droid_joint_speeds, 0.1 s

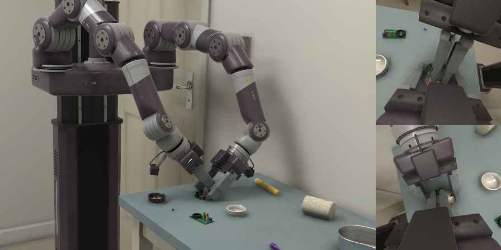R joints -19 56 56 38 84 35 -132, 504 100 42, 15 66 -74, 97 -23 -1, 11. L joints 8 87 0 69 -121 -55 29, 507 95 18, -5 -71 -70, -100 7 0, 69. Torso joints 803. Camera 1624 -691 493, -82 53 -21, 53 85 4

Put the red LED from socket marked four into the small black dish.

[-0.14, 0.22, -0.19, -0.15, -0.07, -0.06, 0.22, 0.89, 0.00, -0.03, 0.07, -0.05, -0.01, 0.00, 0.01, 0.30, 0.001]
